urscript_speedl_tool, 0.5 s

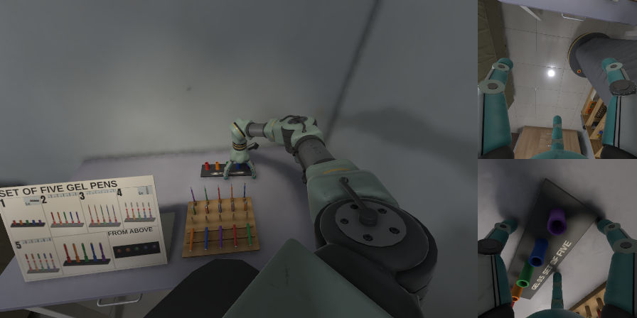R 5 653 632, 0 100 0, 4 0 -100, 134, tips 0 -76 147, 65 38 147, -65 37 147. L -426 298 -37, -1 100 0, 71 1 70, 142, tips 0 82 147, 71 -41 147, -71 -41 147. Base. Head -45 42. Camera 667, 0 67 74, 100 0 0

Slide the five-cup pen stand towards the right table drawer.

speedl(in_tool([0.000, 0.000, 0.000, 0.00, 0.00, 0.00]), a=5) # right
rq_move(42) # right
set_thumb([0.000, 0.011, 0.000]) # right
set_index([-0.013, -0.008, 0.000]) # right
set_middle([0.009, -0.006, 0.000]) # right
speedl(in_tool([0.000, 0.000, 0.000, 0.00, 0.00, 0.00]), a=5) # left
rq_move(0) # left
set_thumb([0.000, 0.000, 0.000]) # left
set_index([0.000, 0.000, 0.000]) # left
set_middle([0.000, 0.000, 0.000]) # left
set_base([0.000, 0.000, 0.000])
set_head([0.00, 0.00])
